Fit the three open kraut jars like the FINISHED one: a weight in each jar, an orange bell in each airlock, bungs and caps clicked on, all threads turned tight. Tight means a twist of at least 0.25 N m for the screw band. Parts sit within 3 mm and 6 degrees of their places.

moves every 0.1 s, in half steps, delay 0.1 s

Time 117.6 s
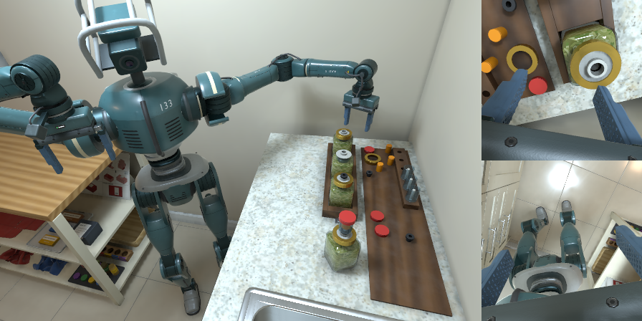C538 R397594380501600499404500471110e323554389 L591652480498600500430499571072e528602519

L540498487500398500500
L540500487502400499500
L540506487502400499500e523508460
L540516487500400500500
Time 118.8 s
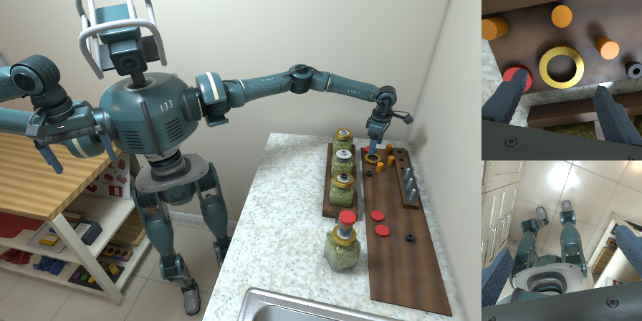C538 R397594380501600499404500471110e323555390 L610675474498600500437499422072e541604496

hold
hold
hold
hold
L500520500500500500496
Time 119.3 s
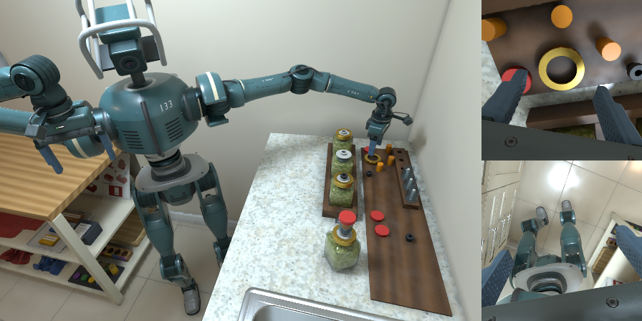C538 R397594380501600500404500471110e323555390 L610676474498600500437499422072e541604495

L500540500
L500550500
L500548500
L500542500
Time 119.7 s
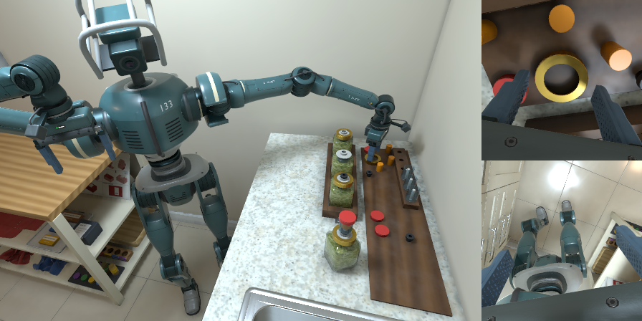C538 R397594380501600500404500471110e323555390 L610684474498600500438499422068e542606493

L500532500
L500516500
L500504500
hold
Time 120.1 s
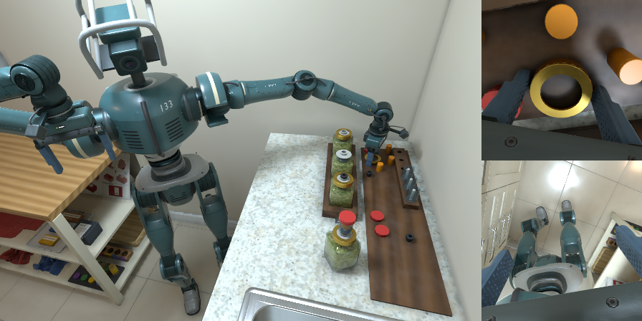C538 R397594380501600500404500471110e323555390 L610690474498600500438499422068e542608489

L500500500500500500480
hold
hold
hold
hold
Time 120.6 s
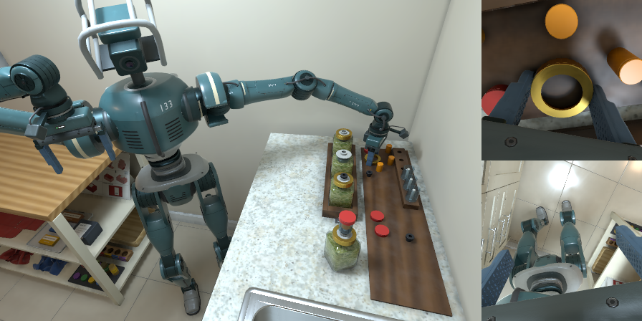C538 R397594380501600500404500471110e323555390 L610690474498600500438499422059e542608489

hold
L500472500
L500442500
L500416500500498500500
L496406498500494500500
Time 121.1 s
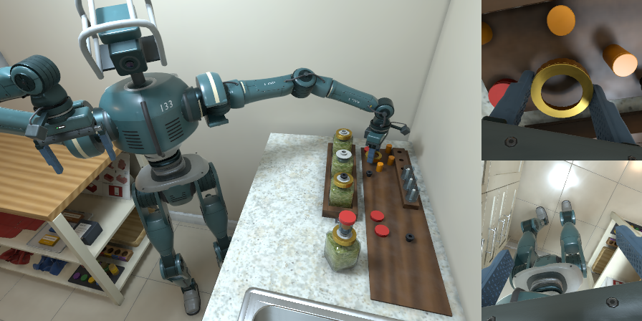C538 R397594380500600500404500471110e323555390 L610684474498600500437499422059e542606492

L487402492500480500500
L476406487499462498500e485492545
L465422481499440498500e482498547
L456442475498422497500e481498543
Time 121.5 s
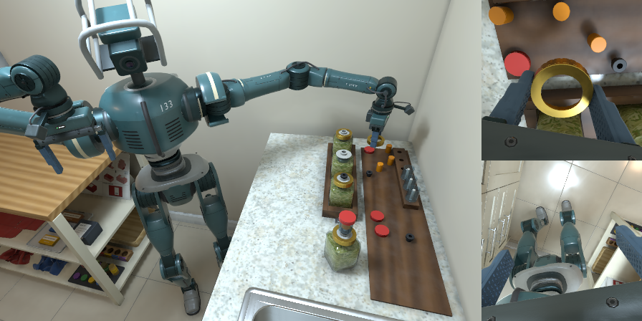C538 R397594380500600500404500471110e323555390 L608666473499600500446499416059e539603501

L449464469499412496500e484494536
L445482470500410497500e485494530
L444490469500408497500e487498524
L444496469500406497500e491500516
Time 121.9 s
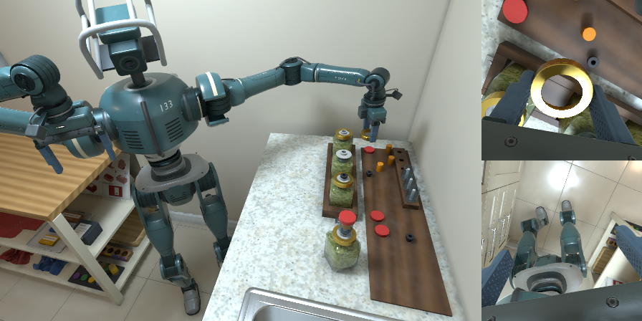C538 R397594380500600500404500471110e323555390 L597654467503600502508501400058e535602510

L444498469502406496500e492502513
L443498471502406496500
L445496470503406498500
L445498470503408498500
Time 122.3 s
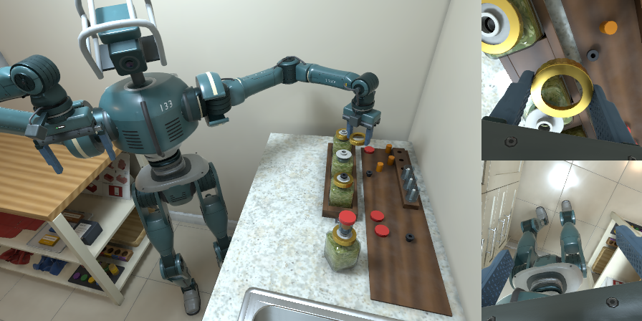C538 R397594380500600500404500471110e323555390 L587654461504600506563502423058e533602513

L446502472504414499500
L451504476503422500500
L465510481503440500500
L476514487503460500500
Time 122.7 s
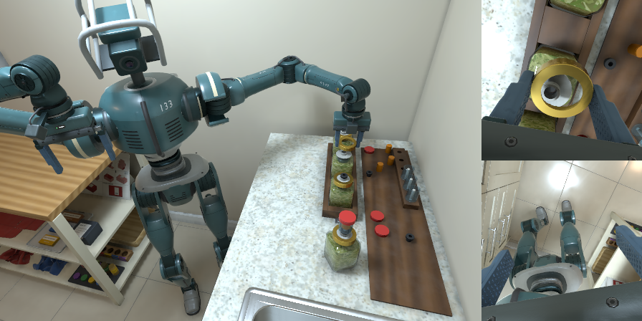C538 R397594380501600500404500471110e323555390 L575653455501599513597502477058e534601511

L488512494500480500500
hold
L500500500
hold
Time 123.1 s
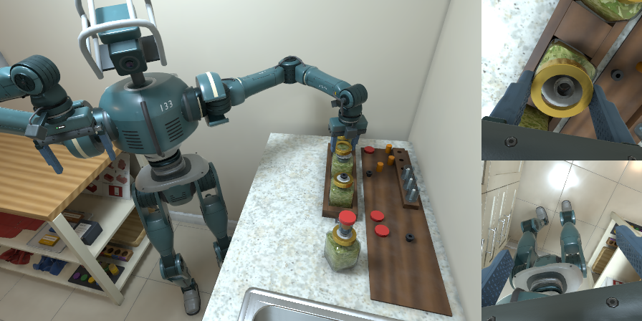C538 R397594380501600500404500471110e323555390 L571656453498599514600502502059e534601510

hold
hold
L504508492
L509516484
L506516488
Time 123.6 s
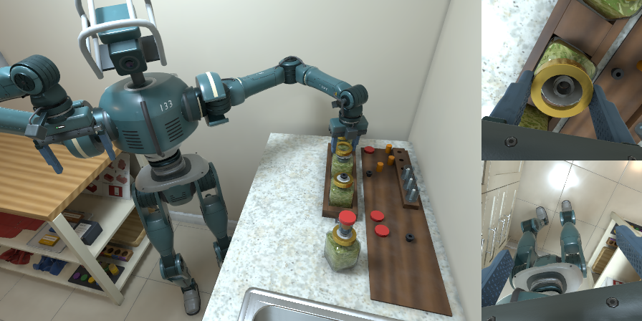C538 R397594381501600499404500471110e323555390 L571656452498599514600502502059e535601510

L503512498
L501506504
L500502507497500500500e497510510
L499502506486500500500e487508524
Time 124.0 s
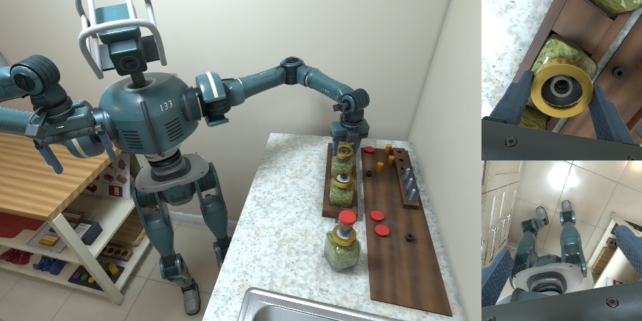C538 R397594380501600500404500471110e323555390 L572659451498599514600502502059e535601508

L498504501476500500500
L498504501483500500500
L499504498
L500506497
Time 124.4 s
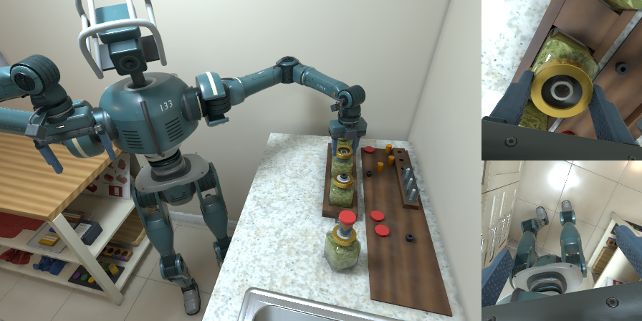C538 R397594381501600499404500471110e323555390 L572660452498600502600502502059e532602514

L502508499
hold
hold
hold
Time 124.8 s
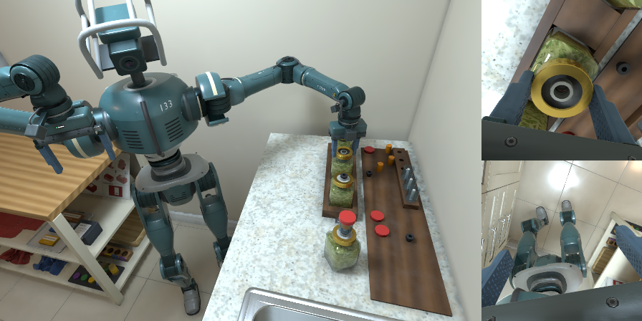C538 R396594381501600499404500471110e323555390 L572661451498600502600502502058e532602514

L500502500500528500500
L500502500500558500500
L500502500500582500500
L500502500500600500500e502504499
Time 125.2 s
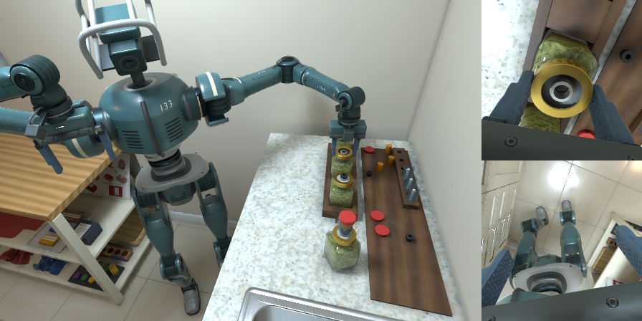C538 R397594380501600500404500471110e323555390 L572661451498600502597502474059e532602514

L500502500501608502500
L500502500501610502500
L500502500500610500500e502504499
L500502500501610502500
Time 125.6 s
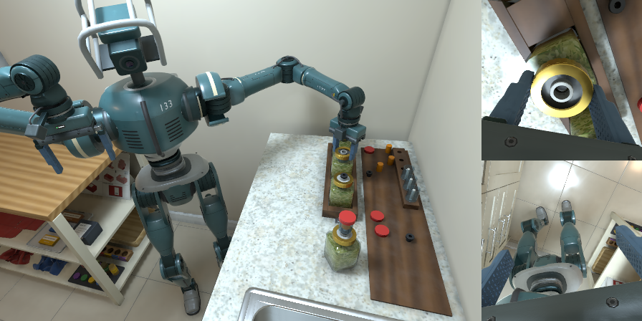C538 R397594381501600499404500471110e323555390 L572661452498600501550502413059e532602514

L500502500501610502500
L500502500500610500500
L500502500500610500500e502504499
L502502499503610500500
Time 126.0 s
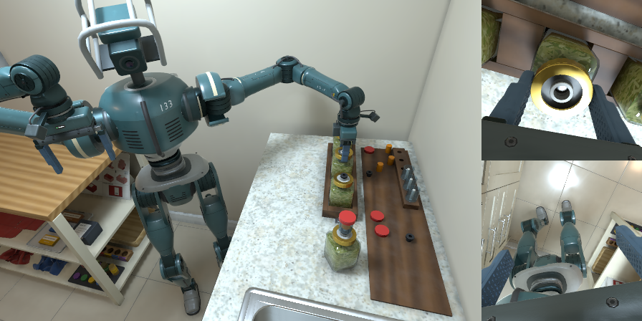C538 R397594380501600500404500471110e323555390 L572661452498600501481501402059e532601514

L502502499502610499500
L500502500500610500500e502502499
L500502500500610500500
L500502500500610500500
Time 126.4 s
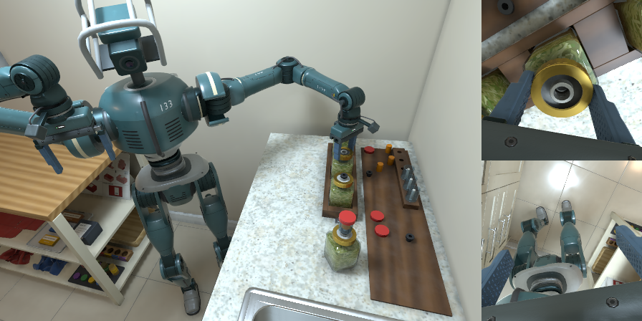C538 R397594380501600500404500471110e323555390 L572661452498600501416499446059e532602514

L500502500500610500500e502502499
L499502498500610500500
L499502498500610500500
L499502498500610500500e502504499
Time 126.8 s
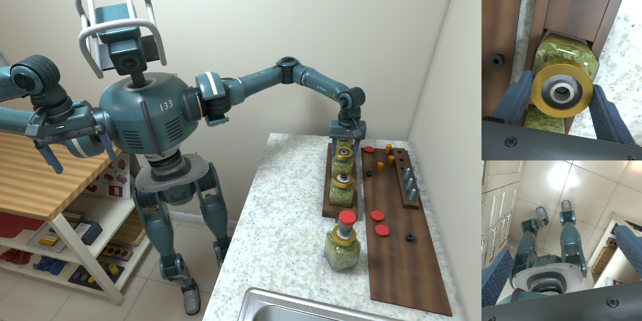C538 R397594380501600499404500471110e323555390 L572661452498600501406498534059e532602514

L499502498500610500500
L499502498500612500500
L499502498500612500500
L497502500500610500500e502502499
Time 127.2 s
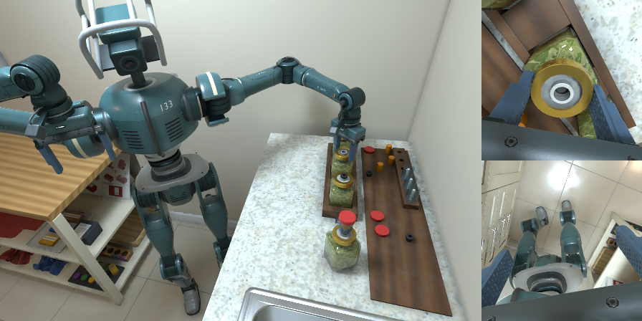C538 R397594380501600500404500471110e323555390 L572661452498600501461498592059e532602514

L497502500500610500500
L497502500500608500500
L499502498500596500500e500504503
L500502500501578502510
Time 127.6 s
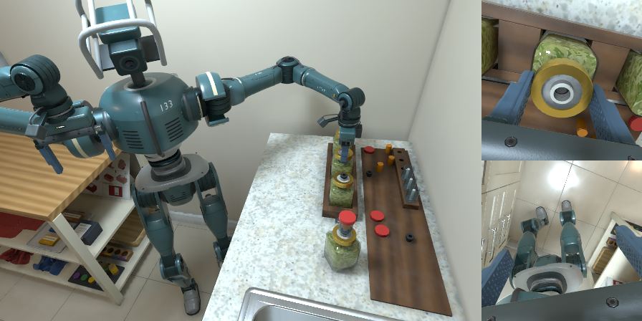C538 R397594380501600499404500471110e323555390 L572662451498600501538499593058e532602514

L500502500501546502500
L498502501500518500500
hold
hold
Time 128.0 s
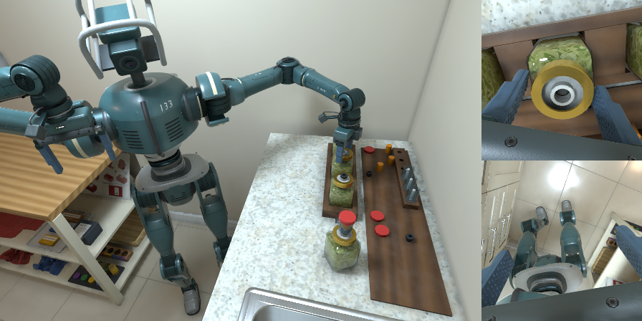C538 R397594380501600500404500471110e323555390 L572662452498600502563500578068e532602514

hold
L502500499500476500500
L500500500500448500500
L499500498500422500500
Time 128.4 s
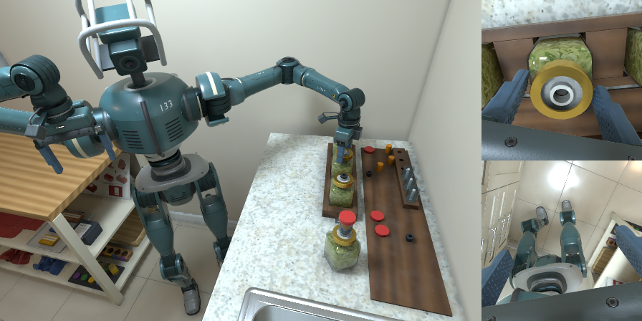C538 R397594380501600500404500471110e323555390 L572662452498600502553500585068e532602514

L500498500500406500500e502504499
L500500500500398500500
L500500500499396498500
L500500500499396498500
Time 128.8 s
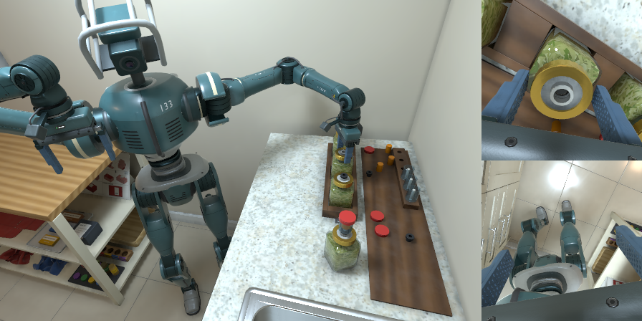C538 R397594380501600500404500471110e323555390 L572662451498600502496498600069e532602514

L500500500500396500500e502502499
L500500500500394500500
L500500500500394500500
L500500500500396500500e502502499
